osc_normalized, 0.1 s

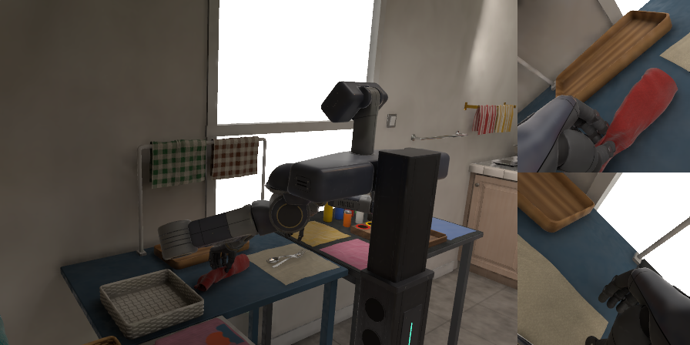R 566 -255 52, 2 0 -100, 98 18 2, 48, tips 15 16 124, 21 78 126, 4 78 125, -13 78 121, -27 80 109. L 473 151 41, 8 0 -100, -100 0 -8, 0, tips 19 -44 122, 23 -60 126, 4 -57 125, -12 -55 121, -28 -54 109. Base. Camera -689 894 706, 78 -59 -22, -59 -80 4

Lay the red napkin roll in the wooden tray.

[0.000, 0.000, 0.000, 0.000, 0.000, 0.000, 0.00, 0.000, 0.000, 0.000, 0.000, 0.000, 0.000, 0.000, 0.000, 0.000, 0.000, 0.000, 0.000, 0.000, 0.000, 0.000, 0.000, 0.000, 0.006, 0.000, 0.000, 0.000, 1.00, 0.000, 0.000, 0.000, 0.000, 0.000, 0.000, 0.000, 0.000, 0.000, 0.000, 0.000, 0.000, 0.000, 0.000, 0.000, 0.000, 0.000, 0.000]
